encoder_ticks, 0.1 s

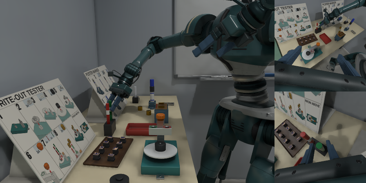R joints 57 77 -85 113 -138 35 45, 483 -337 113, 63 15 -76, 24 -97 1, 36. L joints 32 54 -4 141 -79 81 -10, 321 133 370, 24 -76 -61, -97 -25 -6, 110. Torso joints 457. Base. Camera 804 661 402, -41 -89 -20, -90 43 -3
2701,2929,1081,3338,479,2442,2557,36,2417,2667,1998,3657,1153,2967,1937,110,457,0,0,2048

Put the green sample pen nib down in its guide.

2701,2930,1082,3339,478,2443,2558,0,2417,2667,1998,3657,1153,2967,1937,110,457,0,0,2048
